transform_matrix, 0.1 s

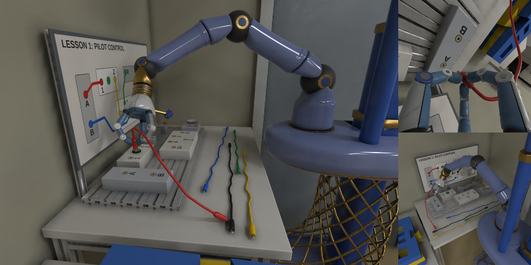R 626 298 147, -3 62 -79, -6 78 62, 11, tips 0 -13 131, 12 6 132, -13 6 132. Base. Camera 375 848 378, 12 -94 -32, -99 -12 -1
matrix: -0.998 -0.058 -0.026 0.626 -0.061 0.784 0.618 0.298 -0.016 0.618 -0.786 0.147; gripper: 0.011; thumb: 0.000 -0.013 0.131; index: 0.012 0.006 0.132; middle: -0.013 0.006 0.132
base: 0.000 0.000 0.000

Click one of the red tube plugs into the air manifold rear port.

matrix: -0.999 -0.025 -0.039 0.648 -0.044 0.780 0.624 0.299 0.014 0.625 -0.780 0.120; gripper: 0.000; thumb: 0.001 -0.013 0.131; index: -0.002 0.005 0.123; middle: 0.001 0.004 0.123
